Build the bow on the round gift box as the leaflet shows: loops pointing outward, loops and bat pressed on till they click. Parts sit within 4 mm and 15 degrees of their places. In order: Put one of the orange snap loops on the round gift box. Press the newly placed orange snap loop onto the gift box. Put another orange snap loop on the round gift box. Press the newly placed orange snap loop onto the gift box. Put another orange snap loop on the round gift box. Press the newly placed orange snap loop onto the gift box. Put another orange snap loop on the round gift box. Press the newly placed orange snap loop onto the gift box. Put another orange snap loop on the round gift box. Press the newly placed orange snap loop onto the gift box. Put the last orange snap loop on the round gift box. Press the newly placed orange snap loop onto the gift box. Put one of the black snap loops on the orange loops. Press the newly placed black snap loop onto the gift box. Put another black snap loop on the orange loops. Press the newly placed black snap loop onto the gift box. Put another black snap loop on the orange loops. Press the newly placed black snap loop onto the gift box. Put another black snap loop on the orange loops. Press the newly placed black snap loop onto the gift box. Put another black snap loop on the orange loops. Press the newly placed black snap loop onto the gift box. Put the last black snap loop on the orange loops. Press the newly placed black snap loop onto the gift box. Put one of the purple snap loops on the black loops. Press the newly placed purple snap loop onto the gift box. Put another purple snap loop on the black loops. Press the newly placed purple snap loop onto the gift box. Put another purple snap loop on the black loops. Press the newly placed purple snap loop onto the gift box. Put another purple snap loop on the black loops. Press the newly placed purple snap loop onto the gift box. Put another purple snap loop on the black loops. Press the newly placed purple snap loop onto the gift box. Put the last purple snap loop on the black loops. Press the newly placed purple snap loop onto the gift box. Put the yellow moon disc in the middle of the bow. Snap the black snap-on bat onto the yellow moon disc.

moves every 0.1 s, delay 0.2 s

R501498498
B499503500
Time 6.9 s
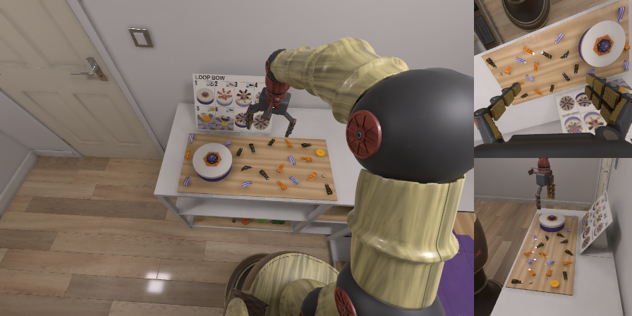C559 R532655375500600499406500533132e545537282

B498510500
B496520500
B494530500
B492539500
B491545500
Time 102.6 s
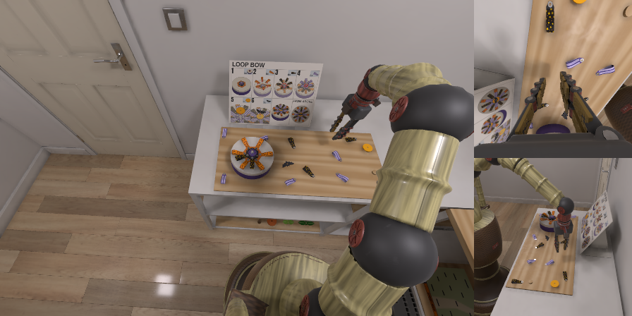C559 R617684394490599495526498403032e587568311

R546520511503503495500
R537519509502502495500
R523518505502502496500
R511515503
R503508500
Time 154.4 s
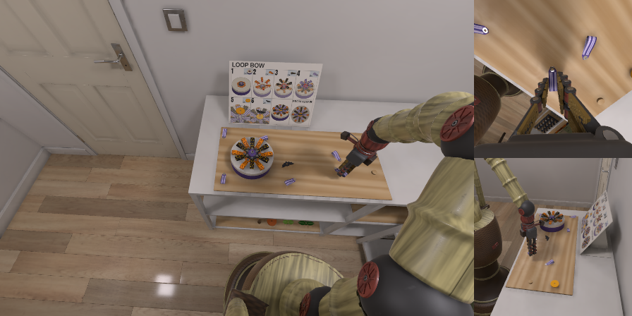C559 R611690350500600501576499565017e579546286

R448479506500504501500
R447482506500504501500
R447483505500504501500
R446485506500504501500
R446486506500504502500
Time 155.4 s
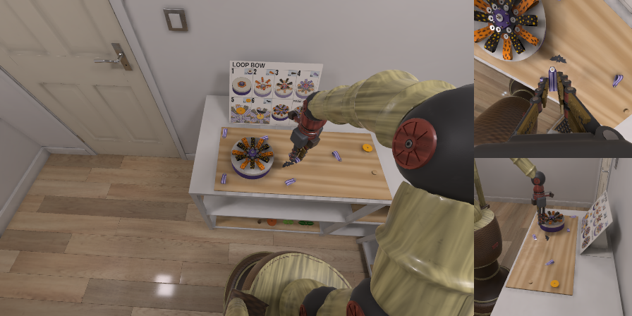C559 R557673357501600500584499554017e555536277

R446499507500504501500
R450506506500504502500
R456513505500504502500
R471518503
R486518501501502501500
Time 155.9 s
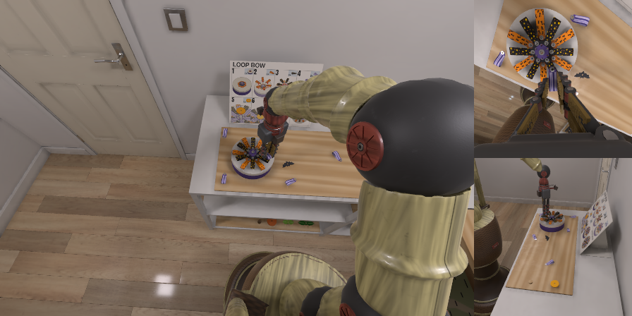C559 R528675361501600500588500547017e543538281

R497513500501501501500
R500506498
hold
R500499499
hold
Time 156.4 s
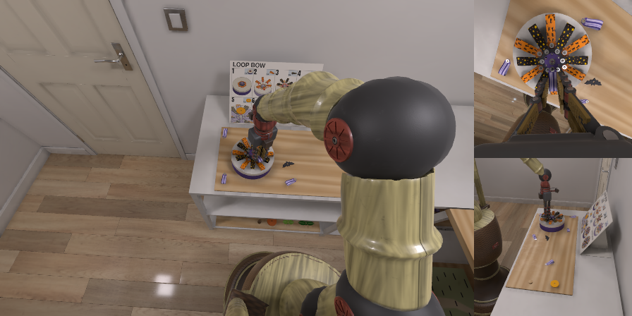C559 R524681361500600500589500546017e541541285

R501499499
hold
hold
R501498498
R502498498
hold
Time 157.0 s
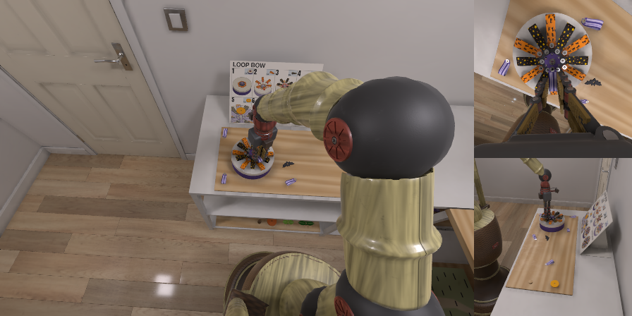C559 R524681361500600500589500546017e541541285

hold
hold
R500501499
R500504499
R500507498
R501507498500500500510
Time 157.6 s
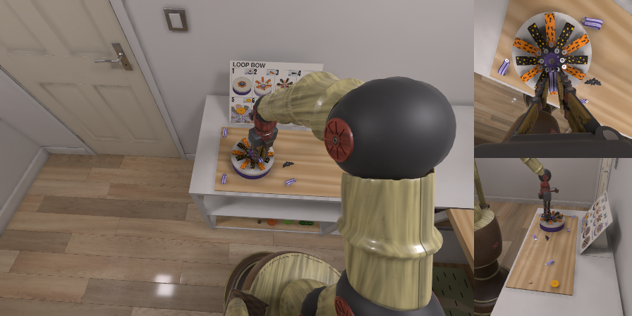C559 R525681361500600500589500546017e541541285

R501504498500500500507
hold
hold
hold
hold
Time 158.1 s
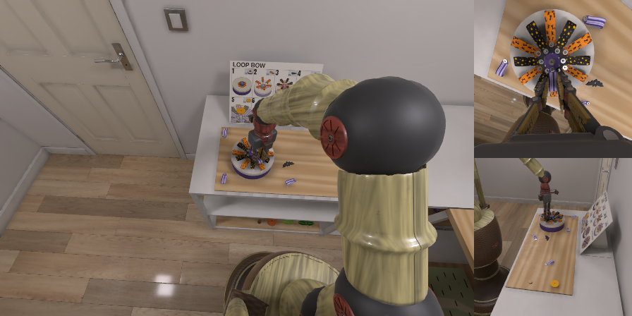C559 R525684361500600500589500546018e541542287

R500499499499500500500
R499491500495497497500
R499482501489493494476
R499480503485491491500
R499486503484491490500
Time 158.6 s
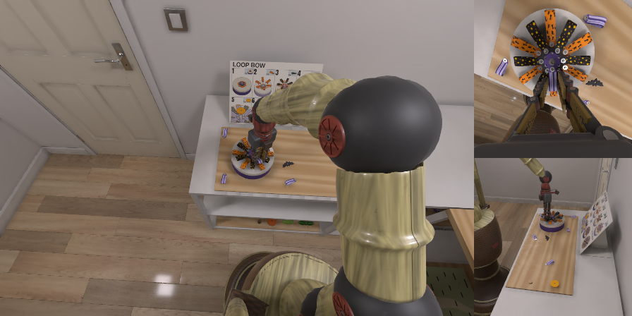C559 R524683361502600497588500547024e540543288

R499495503484490489500
R499501503484490488500
R500505501487492490500
R500506501491494492500
R501503499495497496500
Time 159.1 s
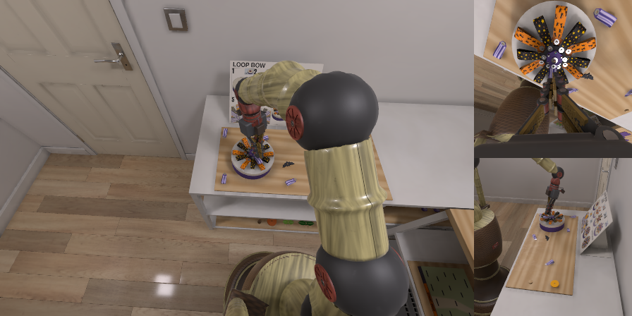C559 R524678363521594472579500561000e533551300

hold
hold
R501501499
R500505499
R500506499
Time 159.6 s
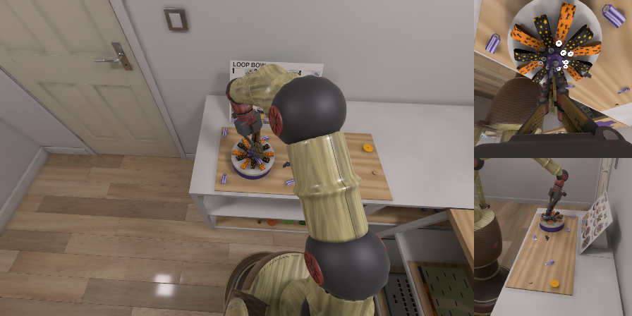C559 R524680363529589465576500565000e529557305

R500504498
R501506497
R501510496
R501511496
hold
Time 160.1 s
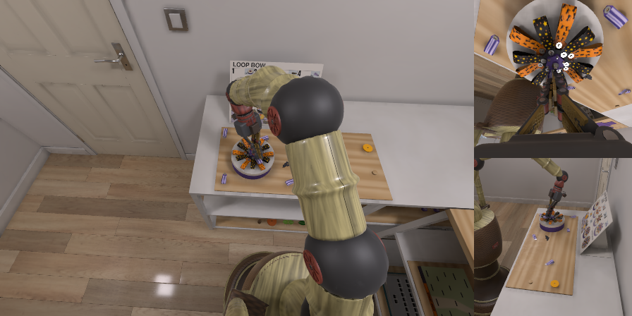C559 R523683364529589466576500565000e529558307

hold
R501503498499500500532
R501494499499499500500
R501481502500496502500
R503467505501492506500
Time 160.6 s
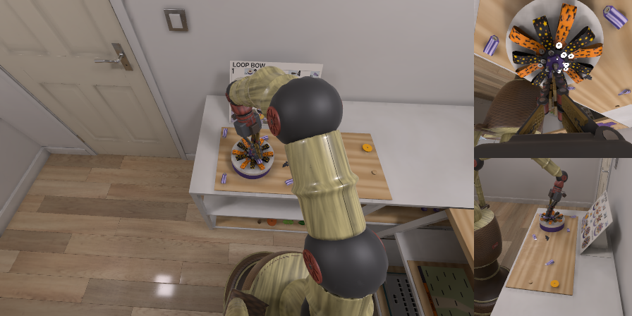C559 R523683365529589466576500565000e529558308

R507462515502484511500
R511467526502477514500
R514478538503472516500
R515488545504470516500
R516499547506468515500
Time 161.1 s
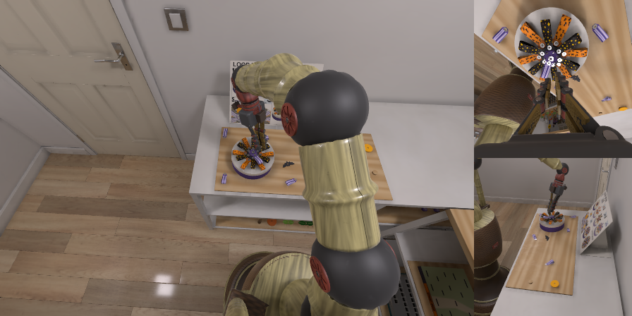C559 R526670371524593473560508580013e534551302

R515508546507467514500
R514520541509467513500
R512530535509469512500
R509540525508477508500
R506545517505487504500
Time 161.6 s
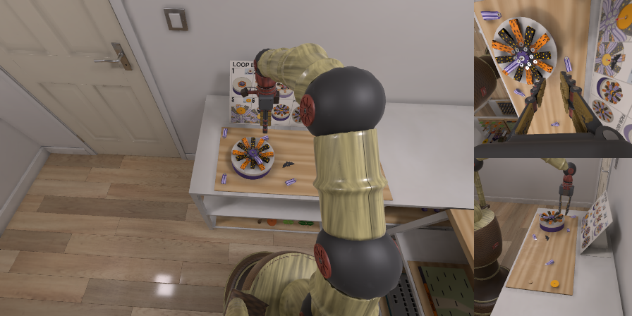C559 R533671394507599492506508600032e542554306

R503543508503494502500
R501537503
R501527499
R501518498
R500508498
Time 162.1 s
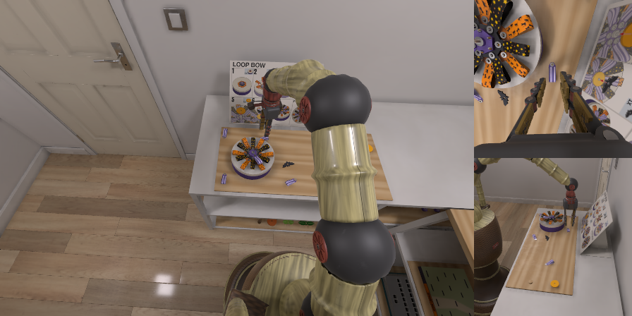C560 R535694402500600499482501598032e544565315

R500502498
hold
hold
R501505498500501500500
R501511497500502500500
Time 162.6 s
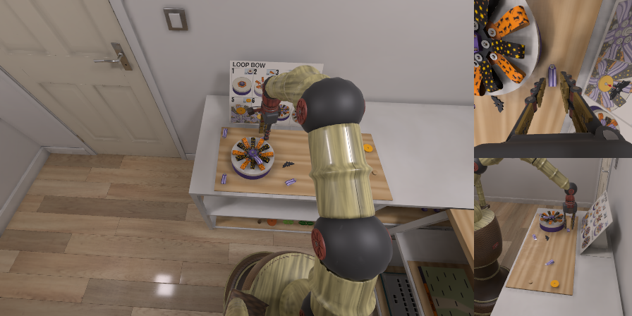C559 R535697402500600500482500598032e544566316

R501513497500502500500
R501509499
hold
hold
R500497498
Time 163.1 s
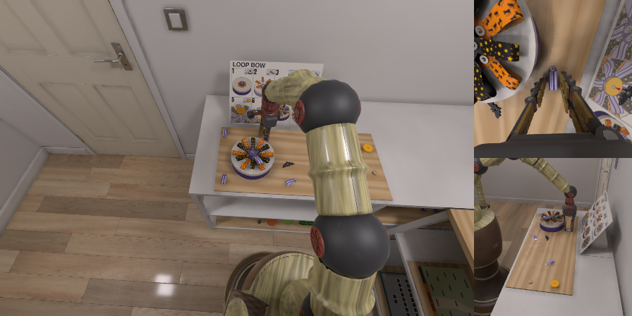C560 R536703402500600500484500599032e544569318

R500498498500500500481
hold
hold
hold
hold
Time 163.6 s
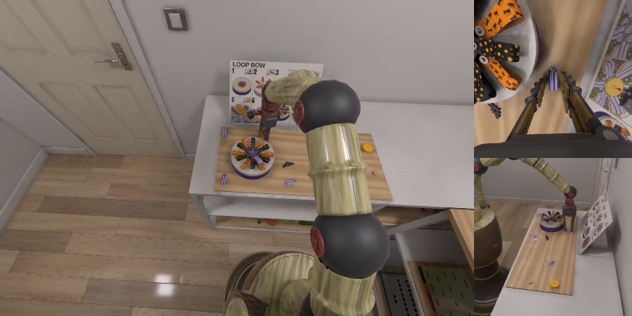C559 R536703402500600500484500599032e544569318

hold
hold
hold
hold
R501498499500500500492
